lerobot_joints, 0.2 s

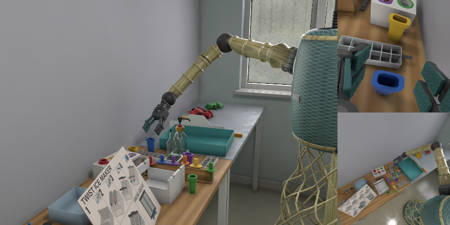R joints 115 62 22 87 14 -28 69, 788 -523 935, 52 57 -64, 74 -67 0, 73. Torso joints 787. Camera 908 1300 1545, -12 -96 -27, -99 12 -1
{"j1.pos": 114.8, "j2.pos": 62.4, "j3.pos": 21.6, "j4.pos": 86.7, "j5.pos": 14.1, "j6.pos": -28.5, "j7.pos": 68.9, "grip.pos": 65, "t1.pos": 786.5}

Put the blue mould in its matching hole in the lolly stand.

{"j1.pos": 114.2, "j2.pos": 62.5, "j3.pos": 21.5, "j4.pos": 85.7, "j5.pos": 13.5, "j6.pos": -30.1, "j7.pos": 67.9, "grip.pos": 65, "t1.pos": 786.6}
